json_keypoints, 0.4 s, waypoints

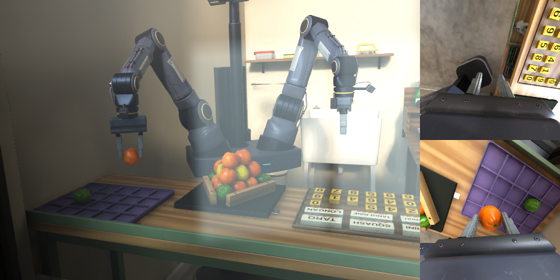R 394 -464 167, 0 -1 -100, -1 -100 1, 51. L 375 281 183, 0 0 -100, 88 -47 0, 36. Base. Camera 1615 -421 443, -97 17 -20, 18 98 -5
{"right": {"points": [393.2, -463.0, 286.6, 394.0, -428.7, 166.2, 393.4, -499.8, 167.0]}, "left": {"points": [375.0, 280.9, 302.7, 399.3, 267.8, 182.5, 349.7, 294.3, 182.8]}, "base": [0.0, 0.0, 0.000]}

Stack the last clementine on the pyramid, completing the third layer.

{"right": {"points": [397.1, -316.2, 318.0, 389.8, -283.5, 197.9, 405.0, -349.6, 198.1]}, "left": {"points": [375.0, 281.4, 302.6, 399.2, 268.1, 182.5, 349.7, 294.6, 182.7]}}
